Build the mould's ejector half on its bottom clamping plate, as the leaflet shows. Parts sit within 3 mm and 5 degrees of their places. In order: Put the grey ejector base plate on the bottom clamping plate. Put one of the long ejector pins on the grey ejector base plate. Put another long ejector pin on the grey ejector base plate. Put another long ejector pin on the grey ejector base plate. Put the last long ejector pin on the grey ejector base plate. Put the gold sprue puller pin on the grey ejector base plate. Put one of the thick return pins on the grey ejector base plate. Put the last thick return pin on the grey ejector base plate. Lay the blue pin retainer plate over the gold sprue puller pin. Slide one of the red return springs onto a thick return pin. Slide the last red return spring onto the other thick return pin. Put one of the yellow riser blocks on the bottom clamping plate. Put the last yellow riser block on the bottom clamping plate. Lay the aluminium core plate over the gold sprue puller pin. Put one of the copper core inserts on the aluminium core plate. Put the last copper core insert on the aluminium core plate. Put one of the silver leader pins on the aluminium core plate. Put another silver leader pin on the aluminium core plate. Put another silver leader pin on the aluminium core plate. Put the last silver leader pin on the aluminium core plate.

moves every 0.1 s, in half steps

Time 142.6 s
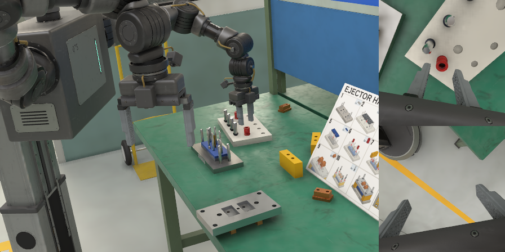C520 R477588466500600500596500470110e423508437 L536667687500600500580500560039e489565706

L500520500
L500542500
L500552500e515522483
L502546500e510522486
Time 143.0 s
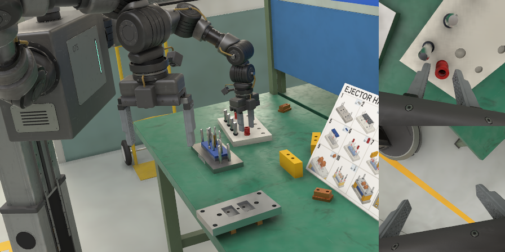C520 R477588466500600500596500470110e423508437 L536675687500600500580500560039e490568705

L500528500e508512490
L498512500e502506498
hold
L500498500500500500475
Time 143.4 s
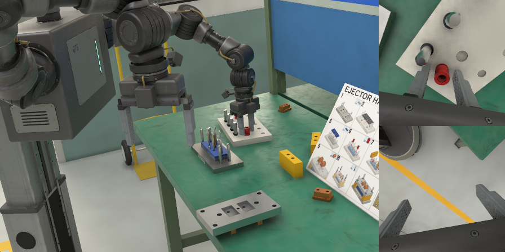C520 R477588466500600500596500470110e423508437 L536677687500600500580500560039e491570703

hold
hold
hold
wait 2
L497476496500500500490
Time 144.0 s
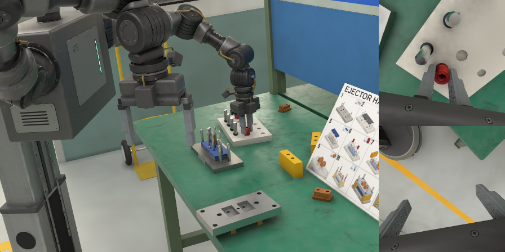C520 R477588466500600500596500470110e423508437 L536677687500600500580500560022e491570703

L492452489
L480432467500504500500
L466432445500510500500
L456440425500514500500
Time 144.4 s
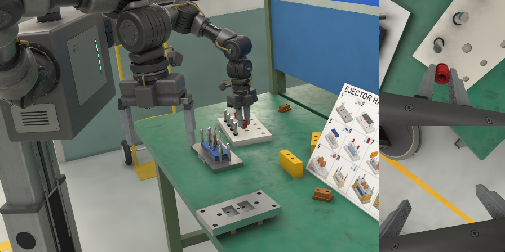C520 R477588466500600500596500470110e423508437 L533666681500600500582500558022e488564707

L450452416500514500500
L448462414500514502500
L447464412500514502500e517480485
L445466411498514502500e522478476
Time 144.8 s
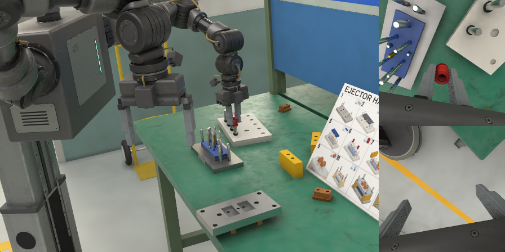C520 R477588466500600500596500470110e423508437 L523658665500600500587499549022e489560706

L447468410498514500500
L445480411500514502500
L447494412500514502500
L459512430500512502500
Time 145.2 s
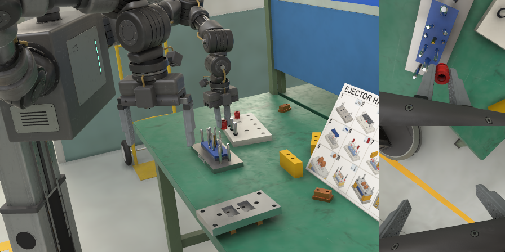C520 R477587466500600500596500470110e423508437 L512654647500600500591500541022e496558698

L473522454498510500500
L486520478
hold
hold
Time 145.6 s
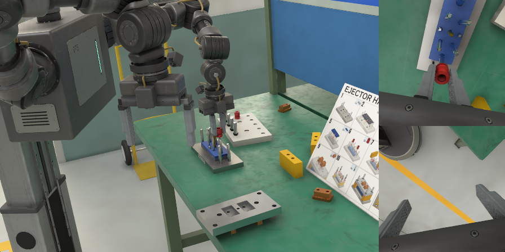C520 R477588466500600500596500470110e423508437 L509657641500600500593500537022e499561694

hold
hold
L500508500
L500518500
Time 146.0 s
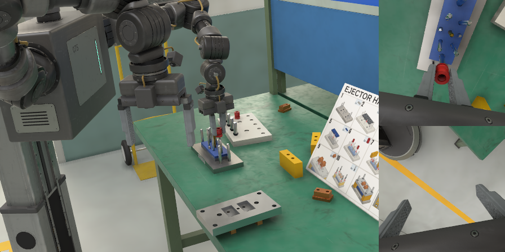C520 R477588466500600500596500470110e423508437 L509657641500600500593500537022e499561694

L500528500
L500532500
L500546500e506526487
L500556500
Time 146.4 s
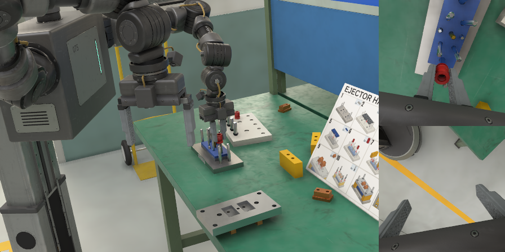C520 R477588466500600500596500470110e423508437 L509664641500600500593500537022e499565693

L500554500
L500542502
L500524500
hold
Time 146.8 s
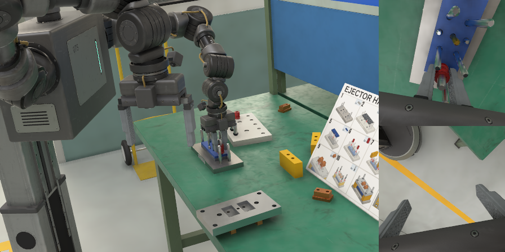C520 R477588466500600500596500470110e423508437 L509673641500600500593500537022e500570692

hold
hold
hold
L500500500500500500511
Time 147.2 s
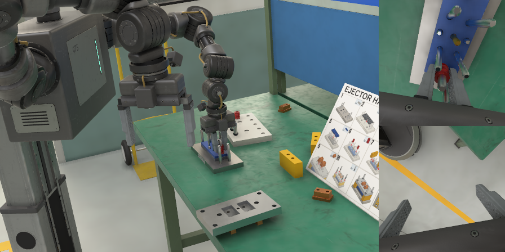C520 R477588466500600500596500470110e423508437 L509673641500600500593500537022e500571692

hold
hold
hold
L500486500
L500464500
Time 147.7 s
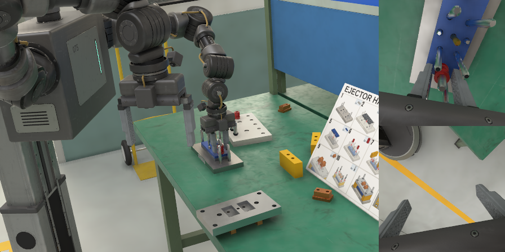C520 R477588466500600500596500470110e423508437 L509672641500600500593500537033e500570692

L501434508
L504414520
L510416545e471440544
L518444576e454456557
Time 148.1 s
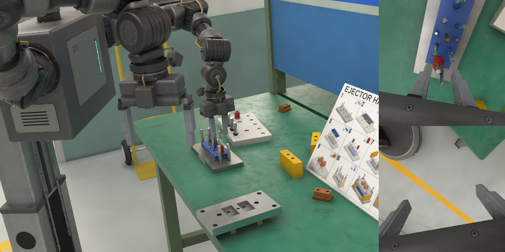C520 R477588466500600500596500470110e423508437 L510658645500600500593500537033e497561697

L523478602
L526502609
L529510613500500500503
L527514611
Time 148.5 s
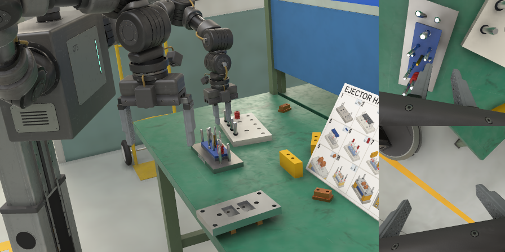C520 R477587466500600500596500470110e423508437 L515656665500600499593500537034e485559710

L527514611
L526514609e459500532
L527514611
L526514609
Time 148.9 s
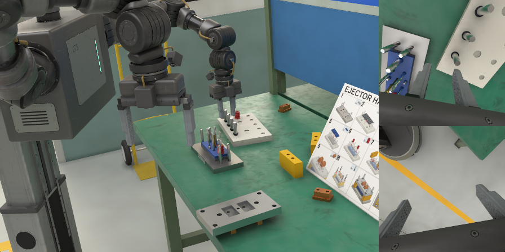C520 R477588466500600500596500470110e423508437 L520658686500600499593500537036e477559717

L527516611
L528514609502500500503
L528514609
L526514609
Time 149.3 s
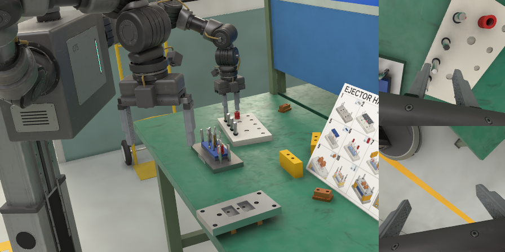C520 R477588466500600500596500470110e423508437 L525661708499600500593501537039e474561719

L526514609
L525516605
L522520587
L516524564
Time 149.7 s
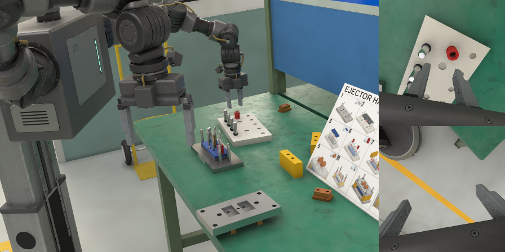C520 R477588466500600500596500470110e423508437 L530665728499600500593501537039e478565716

L510520535
L504510513
hold
L498500500
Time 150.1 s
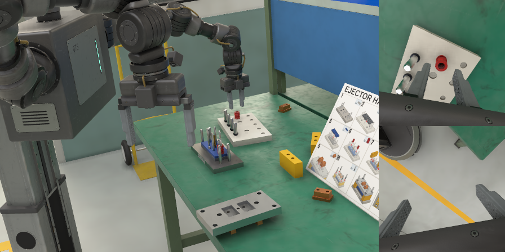C520 R477588466500600500596500470110e423508437 L532667733500600500593500537039e481568714

hold
hold
hold
L500522500
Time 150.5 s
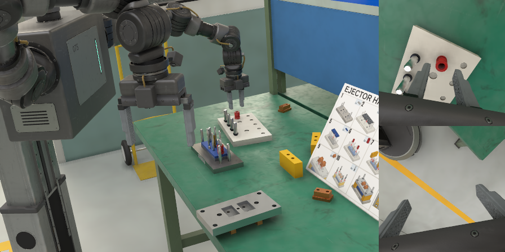C520 R477588466500600500596500470110e423508437 L532668733500600500593500537039e481568714

L500542500
L500554498
L502546498
L500530500
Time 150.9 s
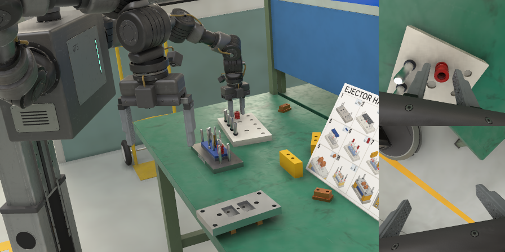C520 R477588466500600500596500470110e423508437 L532677733499600500593500537039e483573711

hold
hold
L498498500500500500475
hold
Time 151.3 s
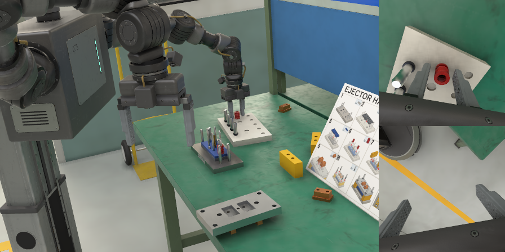C520 R477588466500600500596500470110e423508437 L531677733500600500593500537033e483575710

L500500500
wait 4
L500500500500500500490
hold
hold
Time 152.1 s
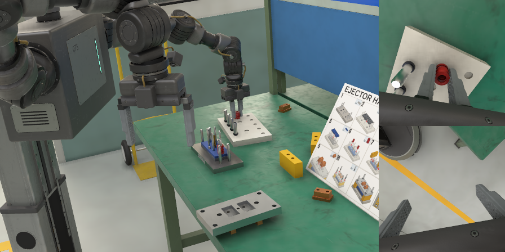C520 R477588466500600500596500470110e423508437 L532678733500600500593500537020e483575710

hold
hold
L497472496
L494446489
L484424466
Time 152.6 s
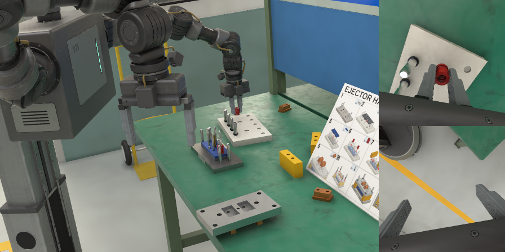C520 R477588466500600500596500470110e423508437 L531671732500600500593500537020e481571713

L471424440
L458440416
L451464401
L448484394e464484523
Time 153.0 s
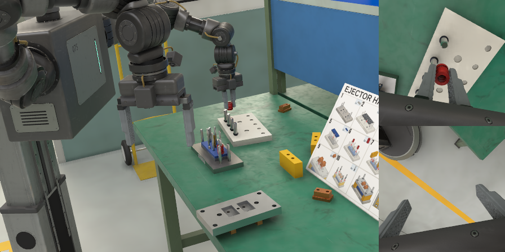C520 R477588466500600500596500470110e423508437 L523661715500600501593500537020e471563721

L450488393
L448488394
L450486393
L448488392
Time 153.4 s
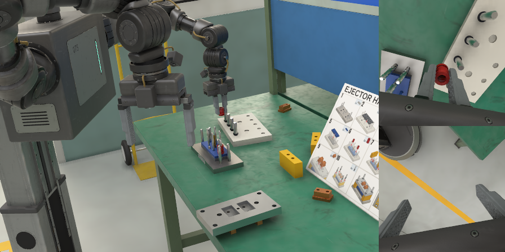C520 R477587466500600500596500470110e423508437 L513658695500600501593500537020e467562723

L448488394
L448488394e528496485
L451490397e537492479
L458498414
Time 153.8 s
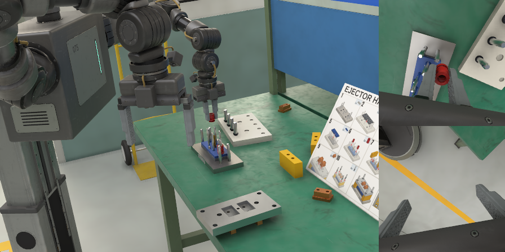C520 R477588466500600500596500470110e423508437 L503656675500600500593500537020e472561720

L468506435
L481508463
L493504485
hold
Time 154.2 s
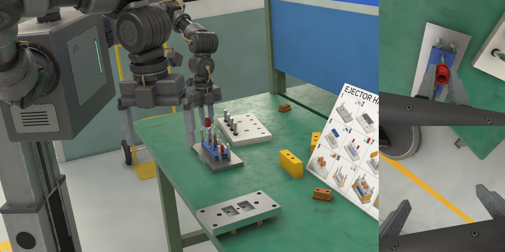C520 R477588466500600500596500470110e423508437 L500657668500600500593500537020e477562717

hold
hold
L500508500
L502518500
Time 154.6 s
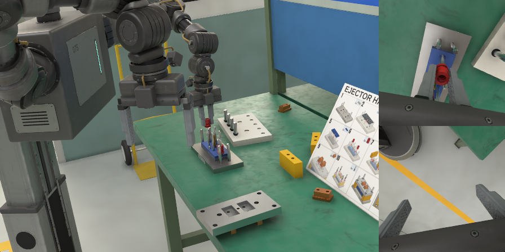C520 R477588466500600500596500470110e423508437 L500658668500600500593500537020e477562717

L502528502
L500532502
L498546500
L500556500500500498500
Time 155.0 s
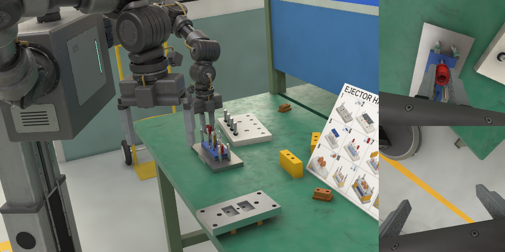C520 R477588466500600500596500470110e423508437 L500666668499600500593501537020e478565716

L500554498
L500540500
L500522500
hold
